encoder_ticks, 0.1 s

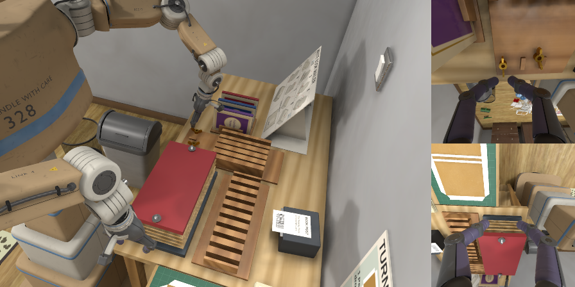R joints 102 24 -109 94 -66 13 -21, 414 -159 201, -1 16 -99, -100 -4 0, 49, tips 0 -33 146, 0 33 147. L joints 91 48 -130 77 -62 15 -150, 329 460 64, -23 0 -97, 2 -100 0, 15, tips 0 16 146, 0 -16 147. Torso joints 588. Base. Camera 680 -473 914, -19 69 -69, 94 32 6
3207,2317,812,3114,1293,2196,1809,49,0,-33,146,0,33,147,3078,2598,566,2923,1340,2221,344,15,0,16,146,0,-16,147,588,0,0,2048

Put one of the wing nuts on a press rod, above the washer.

3206,2316,812,3113,1293,2197,1809,50,0,-34,146,0,33,147,3071,2601,567,2921,1349,2220,341,16,0,17,146,0,-16,147,588,0,0,2048
